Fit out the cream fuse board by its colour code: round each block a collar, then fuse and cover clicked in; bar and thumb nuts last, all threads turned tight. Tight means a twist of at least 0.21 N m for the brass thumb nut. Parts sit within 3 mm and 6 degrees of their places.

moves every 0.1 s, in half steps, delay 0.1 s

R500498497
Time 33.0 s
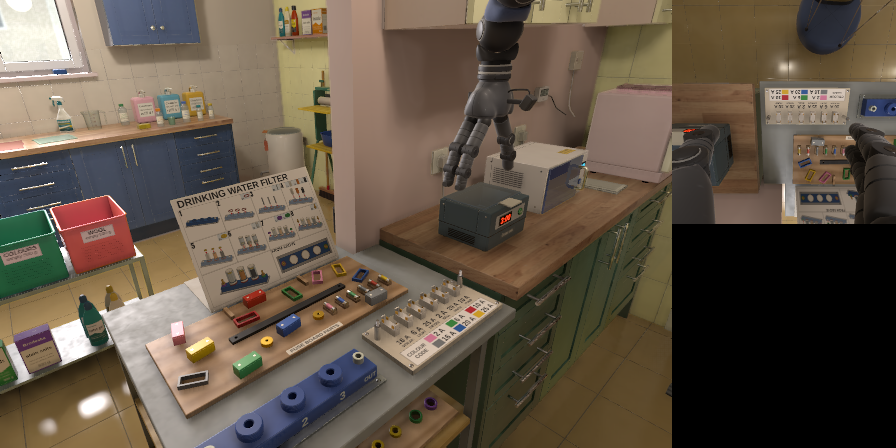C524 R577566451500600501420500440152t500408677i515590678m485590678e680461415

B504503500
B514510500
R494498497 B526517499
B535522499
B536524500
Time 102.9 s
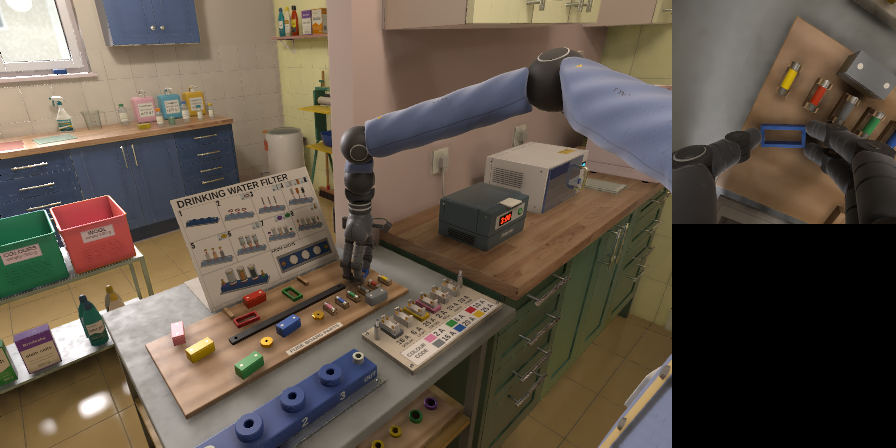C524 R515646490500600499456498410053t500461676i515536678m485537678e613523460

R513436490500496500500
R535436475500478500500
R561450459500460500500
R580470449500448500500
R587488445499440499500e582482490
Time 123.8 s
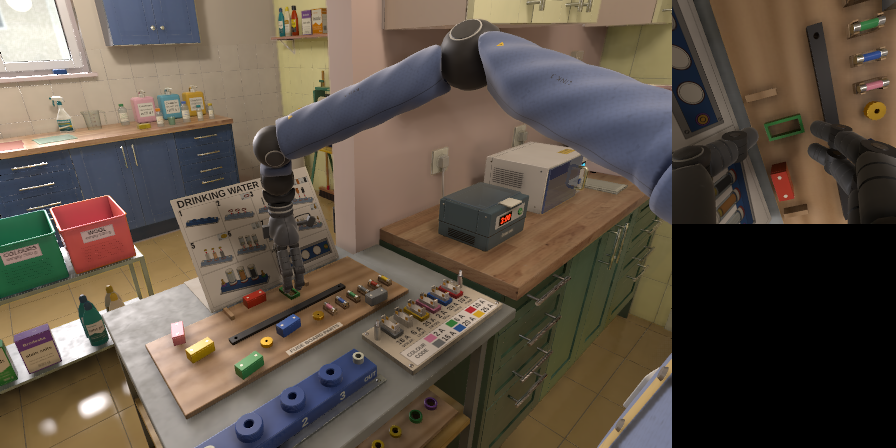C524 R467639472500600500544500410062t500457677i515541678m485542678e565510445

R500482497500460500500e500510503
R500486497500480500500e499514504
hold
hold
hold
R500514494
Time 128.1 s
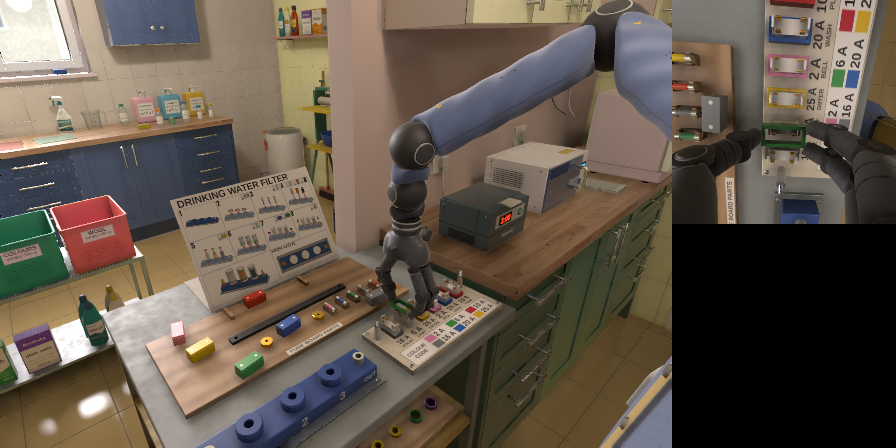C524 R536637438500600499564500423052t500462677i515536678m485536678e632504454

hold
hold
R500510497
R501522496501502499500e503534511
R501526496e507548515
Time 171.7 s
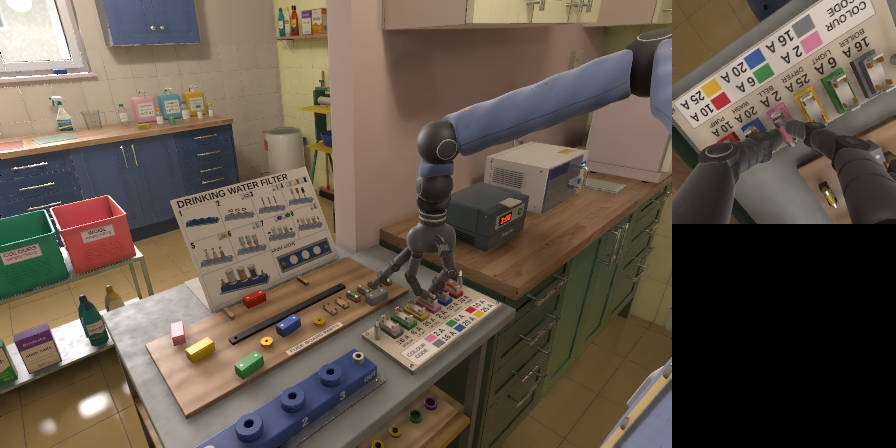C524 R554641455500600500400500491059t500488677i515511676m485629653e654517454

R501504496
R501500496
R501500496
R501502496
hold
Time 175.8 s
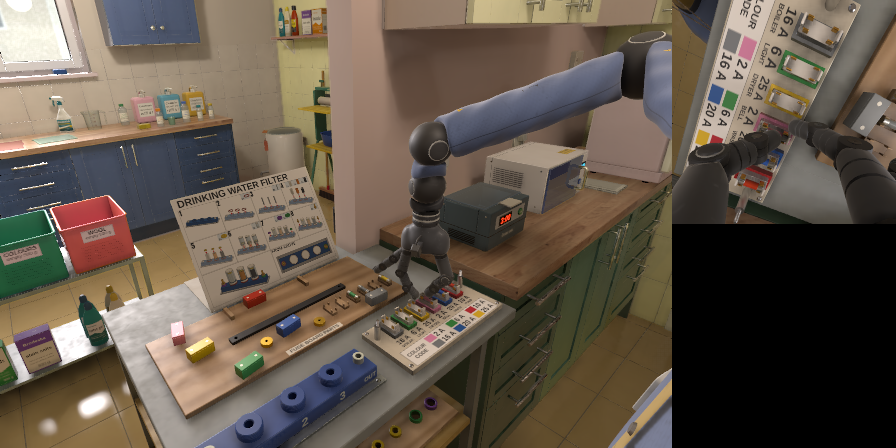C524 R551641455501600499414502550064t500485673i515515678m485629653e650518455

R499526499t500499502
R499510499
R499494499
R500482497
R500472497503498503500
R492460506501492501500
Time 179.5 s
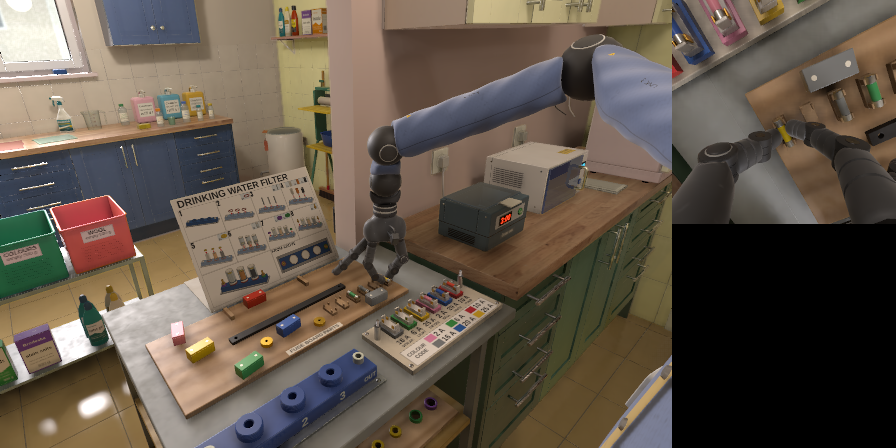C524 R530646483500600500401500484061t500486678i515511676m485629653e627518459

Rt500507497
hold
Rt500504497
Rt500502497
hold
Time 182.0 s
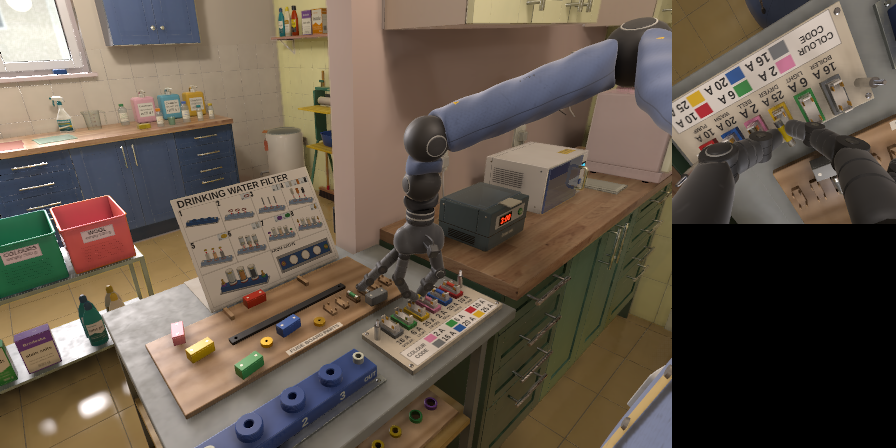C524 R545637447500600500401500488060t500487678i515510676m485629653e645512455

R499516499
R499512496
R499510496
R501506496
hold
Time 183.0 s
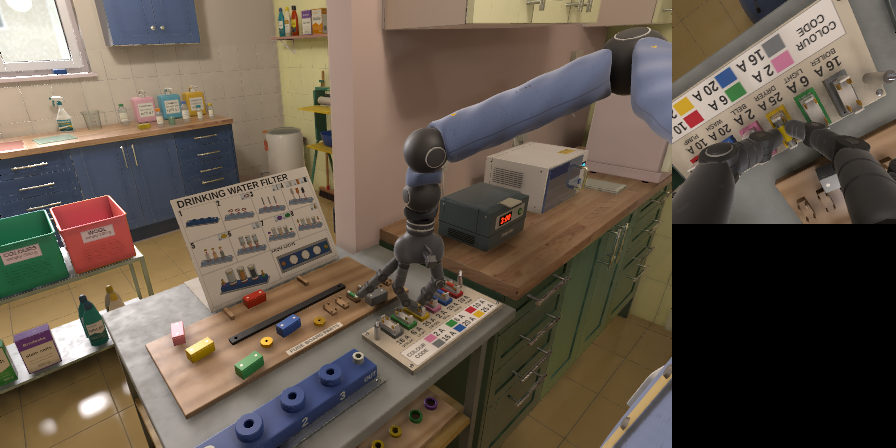C524 R545642447500600500400500491059t500487677i515510676m485629653e644516456

Rt500501498
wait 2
Rt500497499i500501499
Rt500497499i500503500
Rt500496499
Rt500497500i500504500
Rt500499501i500504500
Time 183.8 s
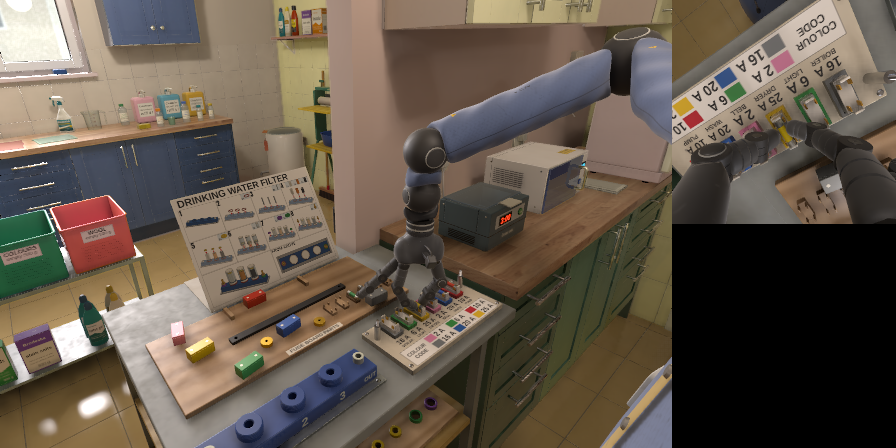C524 R545643447500600500400500491064t500483676i515512675m485629653e644516456

Ri500504500
Rt500501501i500501501
Rt500501500i500498501
Rt500501500i500497501
Rt500501500
Ri500500501
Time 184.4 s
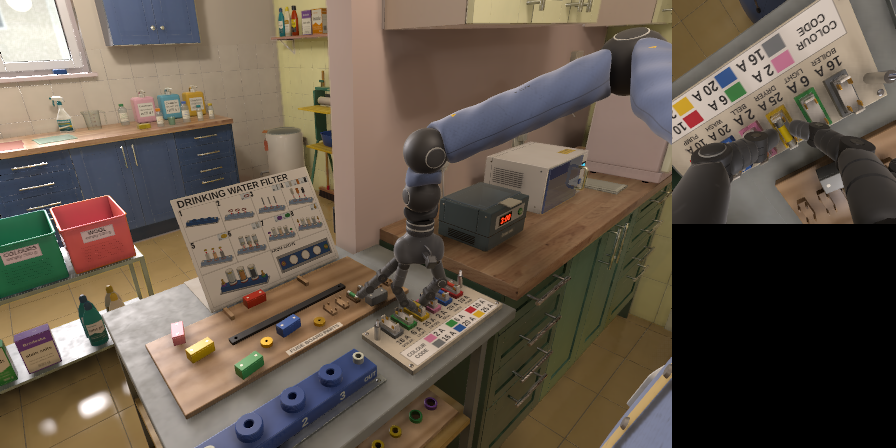C524 R545643447500600500400500491066t500483677i515514676m485629653e644516456

hold
R500496497i500501501
R500486497
R497476497500502500500i500500501e504488496
R493474496500508500500
R489476495500518500500
R484484496500542500500
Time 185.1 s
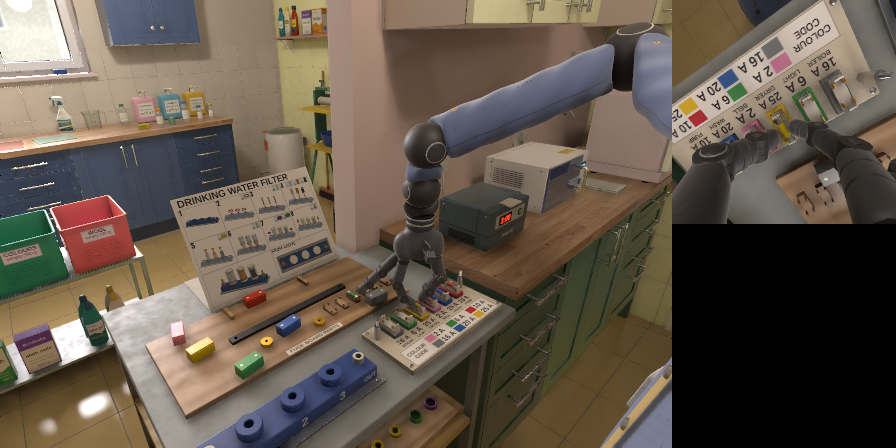C524 R545639447500600500400500494066t500484677i515515678m485629653e644514455

R484492499500566500500e489506503
R490498502500572500500e494508503
R494500503500564500500
R497506500500538500500
R500512497
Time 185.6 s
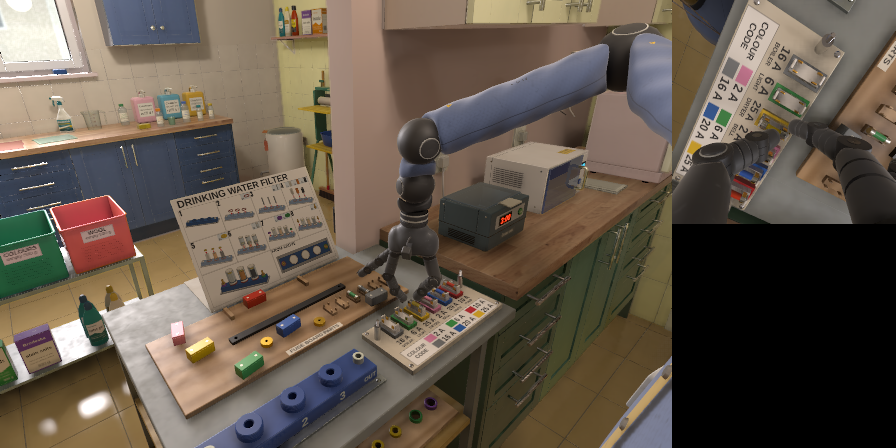C524 R542638448500600500411500545065t500484677i515515678m485629653e642515456

R500514497501502499500
R500516497
R500520497
R500522497t500499501
R500526497t500499501
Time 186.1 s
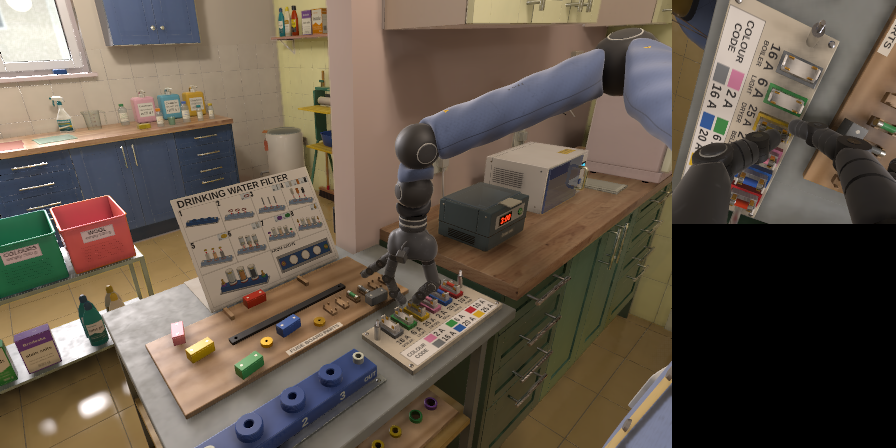C524 R542640448501600500414501551064t500485675i515515678m485629653e641516457

R499530499
R499530499
hold
hold
R496510499t500499502
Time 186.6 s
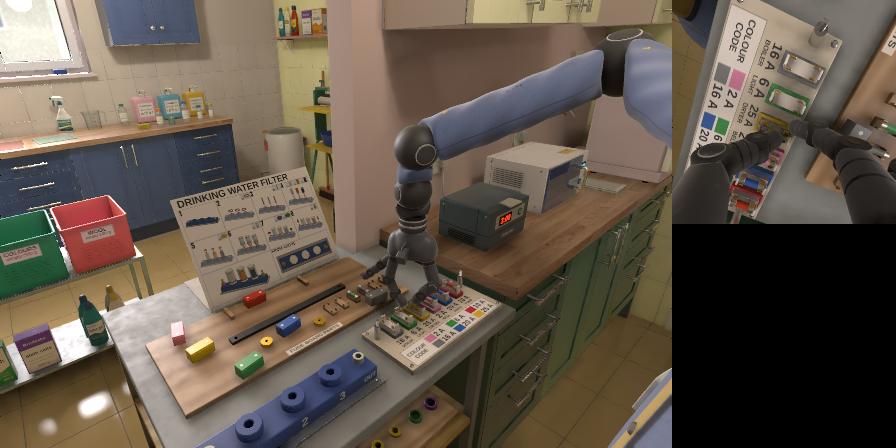C524 R542641447502600499414502551063t500486674i515515678m485629653e640517457

R497494497e517496497
R500482497e520488494
R497470497501498504500
R484458502501490504500
R466456512501480501500
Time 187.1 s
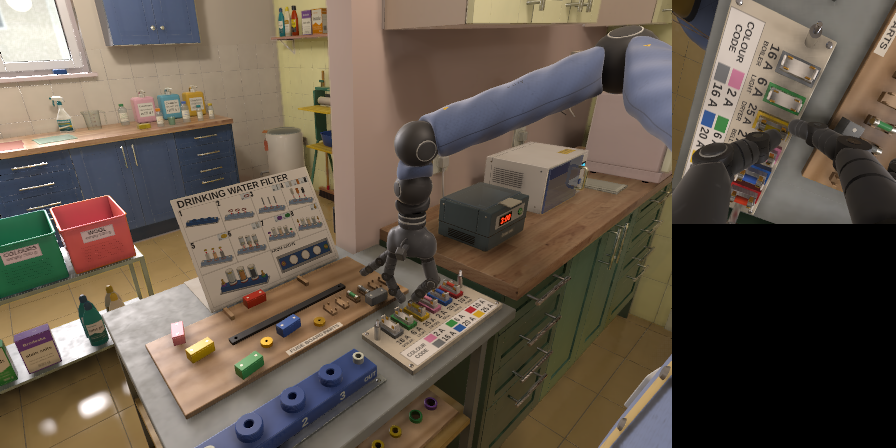C524 R541638448500600499414501550064t500485676i515515678m485629653e641515456

R440470528501466499500
R419484538500454500500e421484504
R410494544500448500500e414486503
R413496544501448501500e415490502
R417502540501450501500e419496500
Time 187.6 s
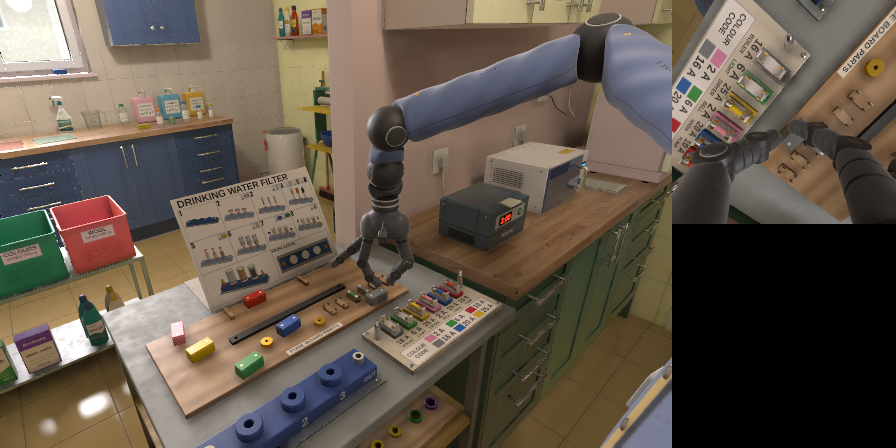C524 R525631457500600499402500519064t500485676i515514678m485629653e626509456

R426508534501456501500
R450520524501470501500
R472526512501482501500
R492518503
R499504499
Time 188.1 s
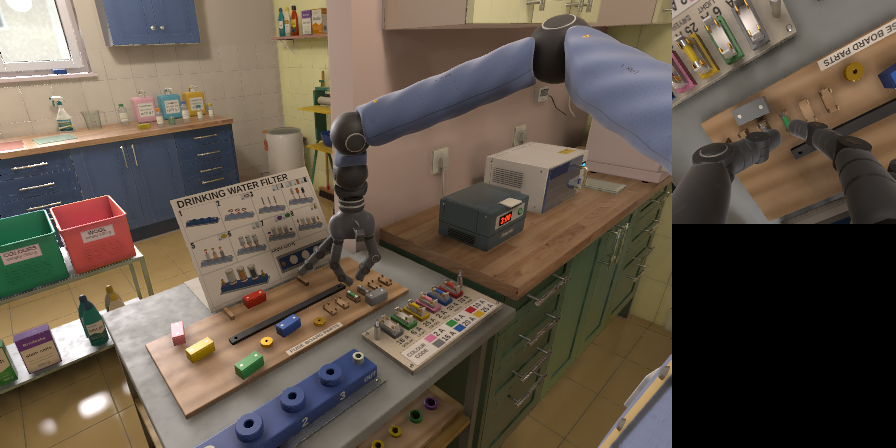C524 R509636465500600499401500484064t500485676i515514678m485629653e609510456

hold
hold
R499514496
R499532496
R500538497500502500500
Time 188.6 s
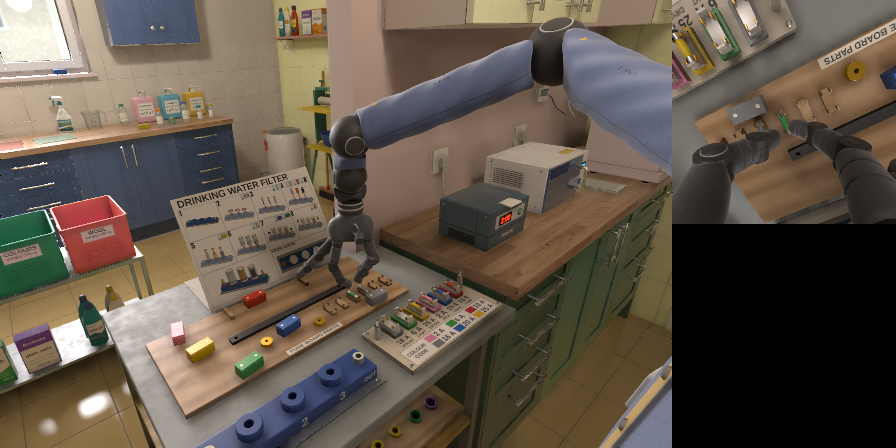C524 R508638465500600500401500484064t500485676i515514678m485629653e608511457

R500532497e493518504
R501524496
R500516494
R500506497
hold
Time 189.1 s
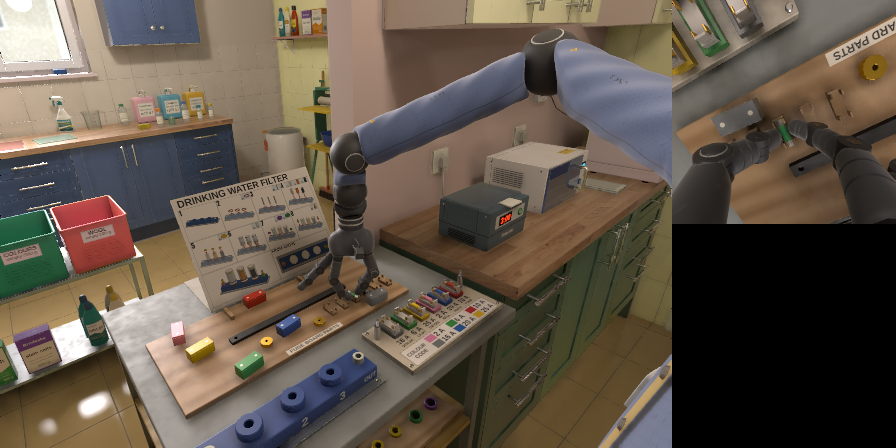C524 R508646465500600500401500485064t500485676i515514678m485629653e607515458

hold
hold
Rt500503501i500492497
hold
Rt500503501i500492497
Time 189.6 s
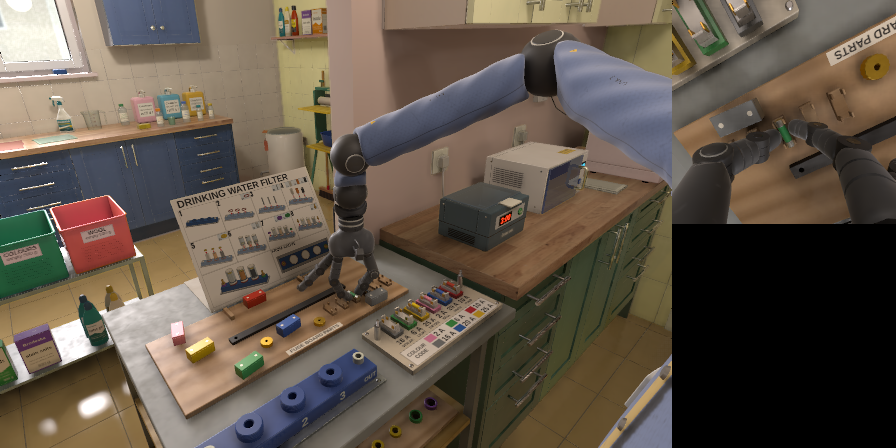C524 R508647465500600500401500485063t500486676i515513678m485629653e607516458

Rt500505500i500493497
Ri500493497
Rt500507499
Rt500508497
Rt500507496
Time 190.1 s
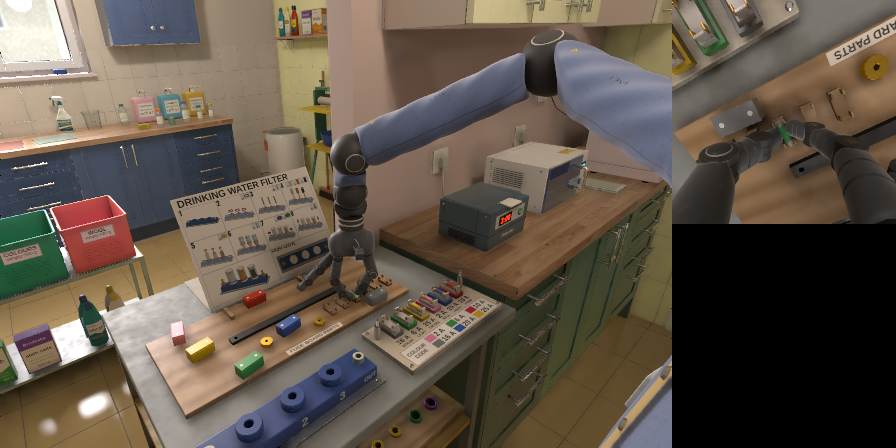C524 R508646465500600500401500485060t500487678i515511677m485629653e607516458

Rt500505497
hold
hold
R499486496
R499470496
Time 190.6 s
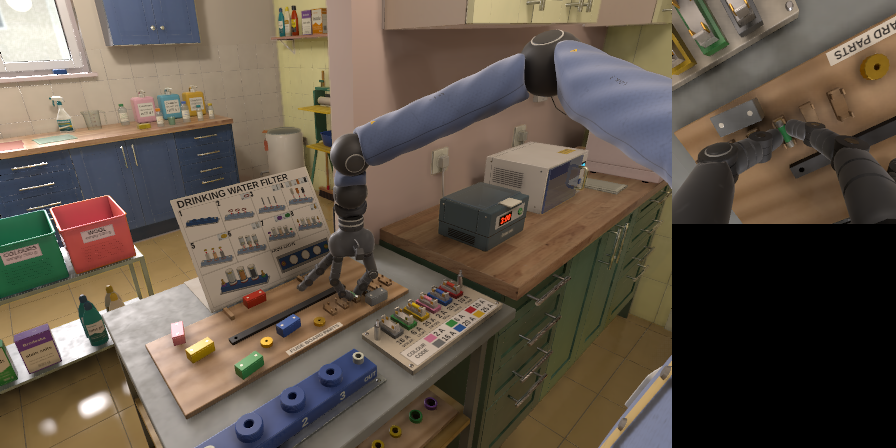C524 R508647465500600500401500485060t500487677i515511677m485629653e607516458

R504446493
R515434484
R537440464e545468493
R561456445e561474495
R575474433e571488496
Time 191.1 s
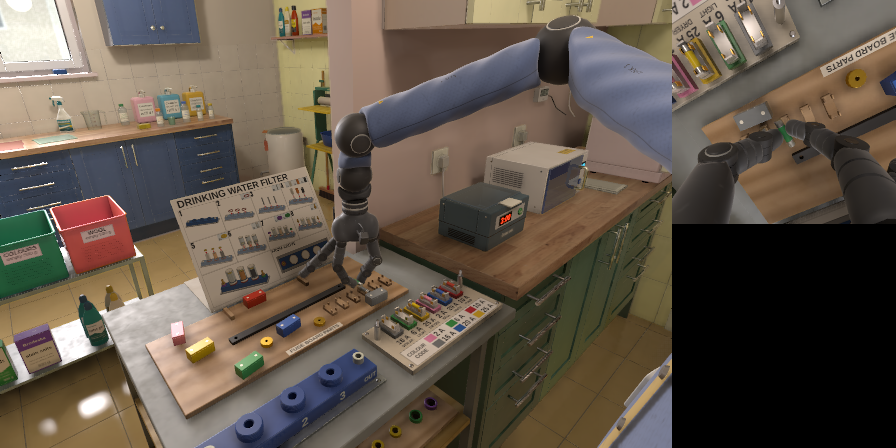C524 R512634461500600500401500485060t500488677i515511677m485629653e613509456

R578492428499498499500e571500499
R576502429e565506499
R568506435e559508499
R550516451
R532522470
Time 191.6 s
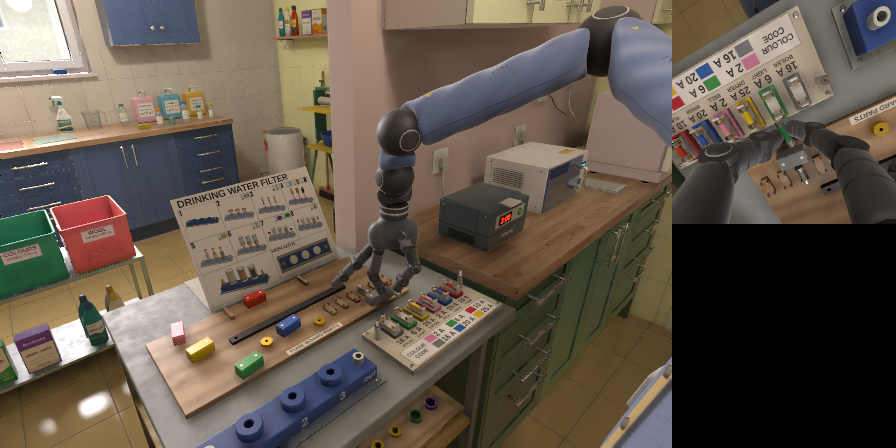C524 R532632444499600500401499484060t500488677i515511677m485629653e632507455

R514516486
hold
hold
hold
R500510497500506500500
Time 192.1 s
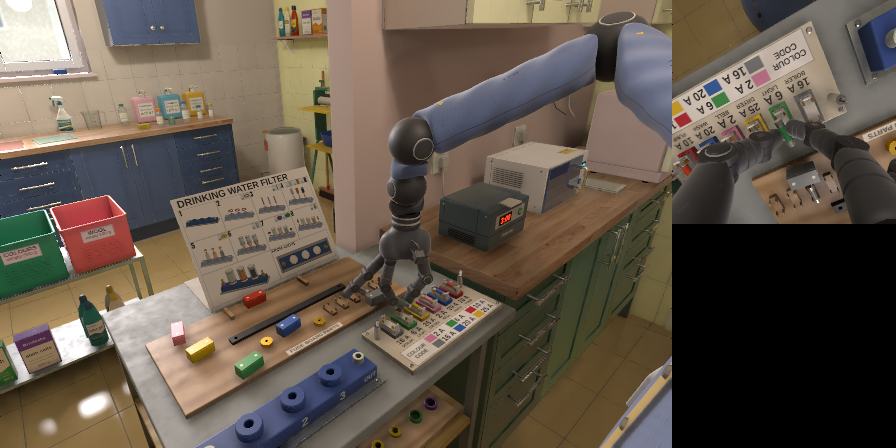C524 R536636440500600500401500484060t500488677i515511677m485629653e635509455

R499522499500510500500
R499524499500508500500
R499516499
R500510497
R501510496
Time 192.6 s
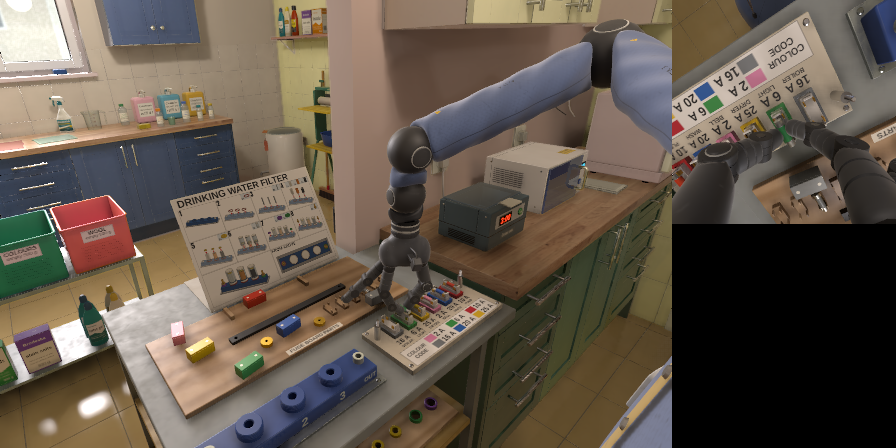C524 R536640441500600499401500489060t500488677i515511677m485629653e634512457

hold
R501502496
R501500496
R501502496
hold
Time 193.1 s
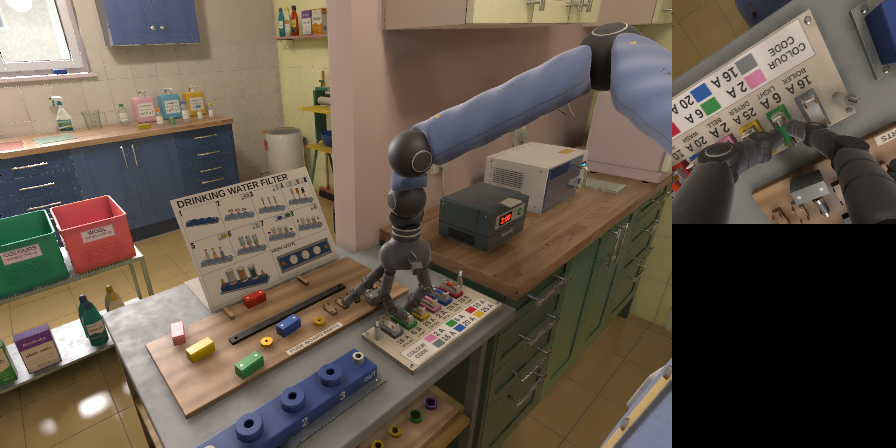C524 R537642440500600499401500489059t500488677i515511677m485629653e634514457

R500502497
hold
hold
Rt500495500i500503500
Rt500496499
Ri500503500
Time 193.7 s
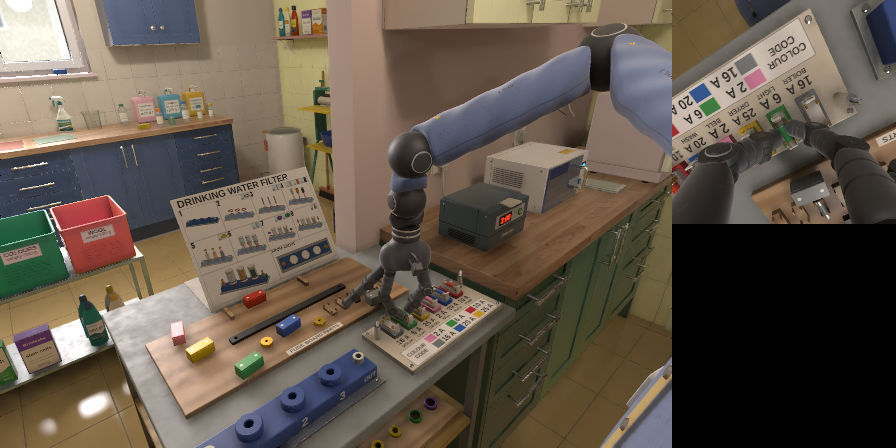C524 R537643440500600499401500489060t500487677i515511677m485629653e634514457

Rt500497500i500503500
Rt500499501i500503500
Ri500501500
Rt500501500i500500501
Ri500499501
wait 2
R500486497e503490497
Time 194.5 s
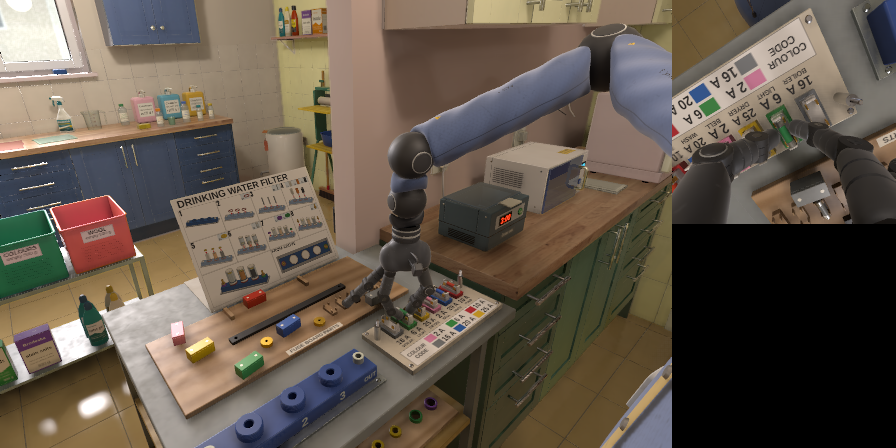C524 R537643440500600499401500489065t500484676i515515678m485629653e634514457

R499474496
R494472494503498500500
R489478492501496499500
R484484488500488500500
R483490486500480500500
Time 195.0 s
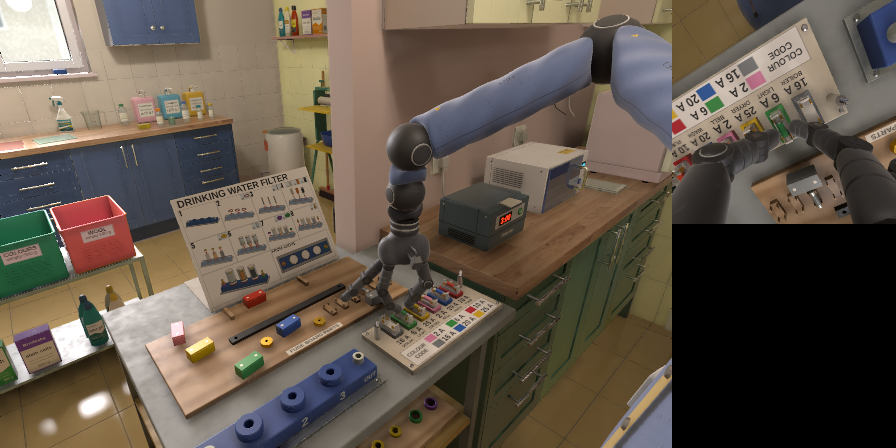C524 R535638439500600500401500486065t500484676i515515678m485629653e633510456

R487498488500478500500
R491502492500482500500
R497508494500490500500
R499510496
R499512496
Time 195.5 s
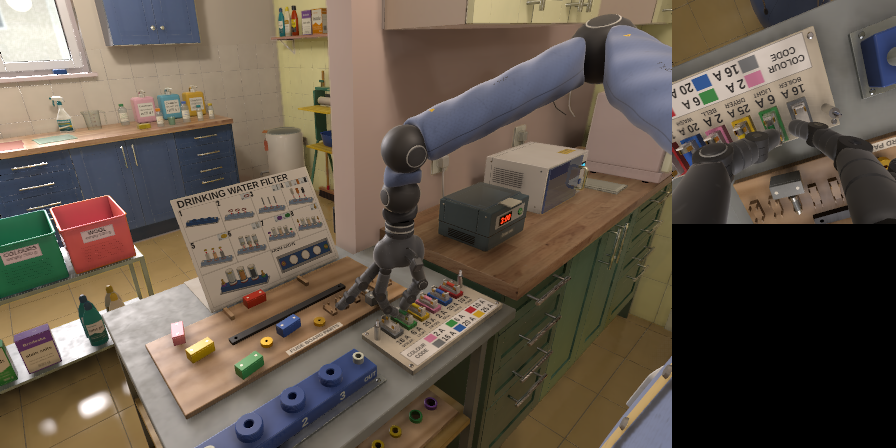C524 R533639437500600500404500472065t500484676i515515678m485629653e629510456

R500516497t500500501
R500520497e500512503
R499522496
R499528496t500499501
R499532496
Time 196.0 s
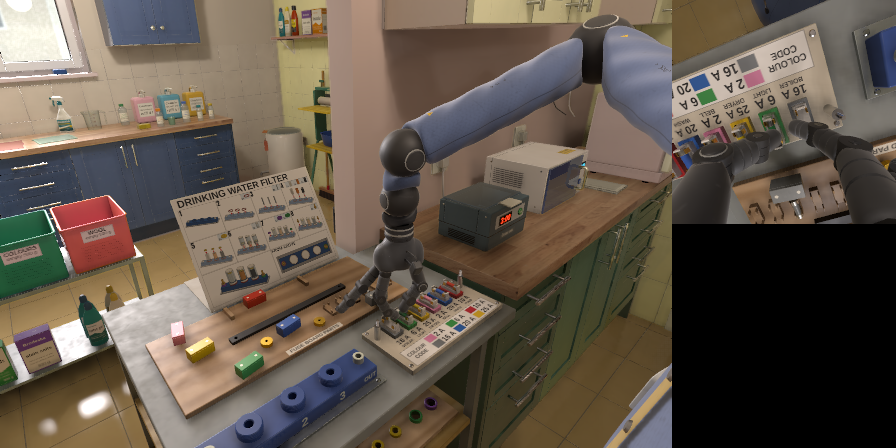C524 R533640437501600501404501472064t500485675i515515678m485629653e628510456

R499532496
hold
hold
R497512494t500499502
R497494494
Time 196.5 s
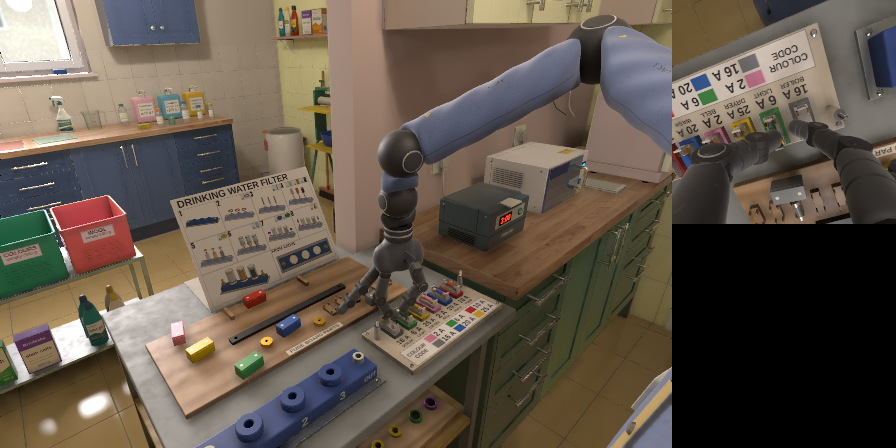C524 R533641437502600500404502472063t500486674i515515678m485629653e626511457

R499482496
R500470497500496506500
R496460504500478503500e515478493
R490462513500458500500e504472493
R486474520500440500500e494480494
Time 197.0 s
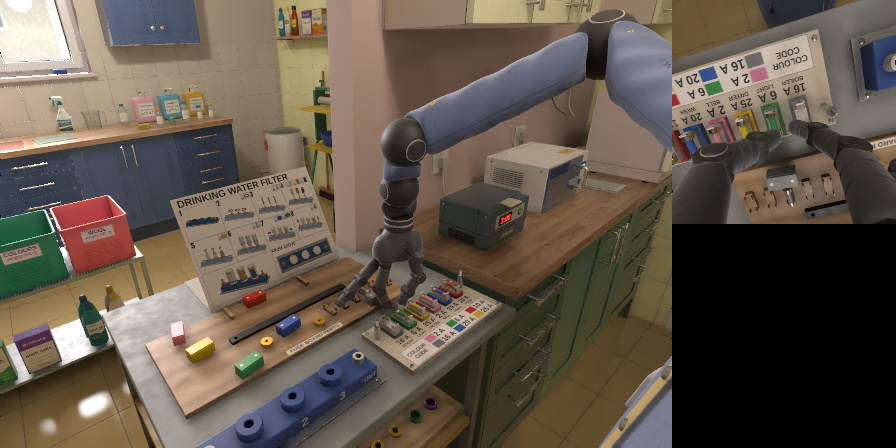C524 R532634439500600500408500461064t500485676i515515678m485629653e630508456

R485484524500426500500e493486496
R484490526500422500500e487488496
R485494524500420500500e489490497
R485494524500420500500e486490497
R485496524500422500500e486490497
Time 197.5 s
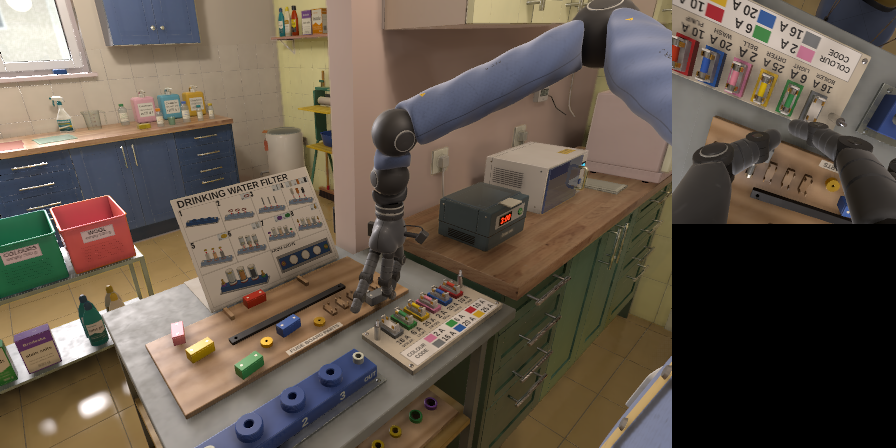C524 R528632446500600500454500411064t500485676i515515678m485629653e627503454

R484496526501422501500
R485498524501420501500e496520507
R485498524500420500500e493526510
R486500526500422500500e486510503
R482496524501422501500e480492498
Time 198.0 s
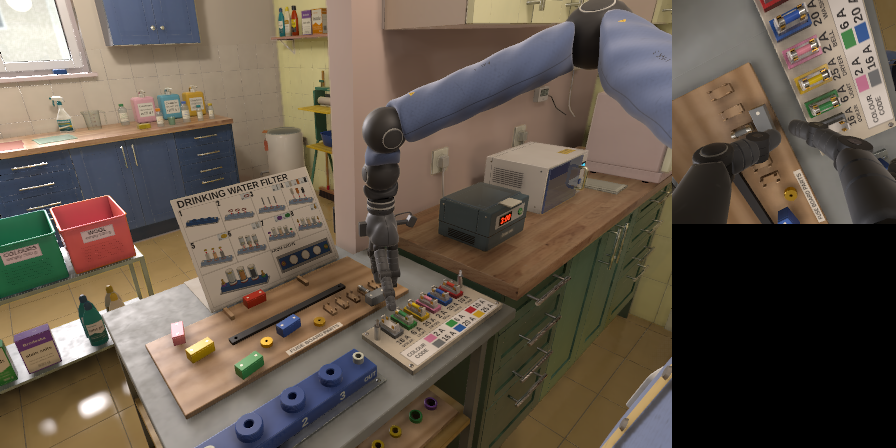C524 R524632453500600499526499404064t500485676i515515678m485629653e624503454

R483496523501420501500e482496499
R485496524500420500500e490520507
R485500524500422500500e490522507
R486502526501422501500
R482500524501420501500
